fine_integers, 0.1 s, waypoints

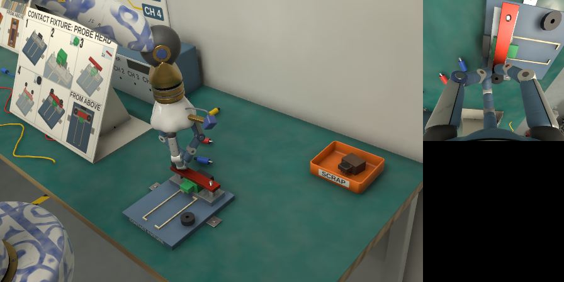R 508 11 68, 0 -1 -100, -92 39 0, 11, tips 0 -12 144, 16 1 145, -10 -9 139. Base. Camera 9 -615 651, 57 60 -57, 67 -73 -11
50768,1054,6820,17384,-26124,111,1141,0,-1173,14396,1560,144,14469,-1033,-902,13893,0,0,0

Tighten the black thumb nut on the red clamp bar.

50205,1633,6991,17432,-26018,-23,25,0,-973,14296,1160,144,14269,-833,-702,13893,-12,23,6
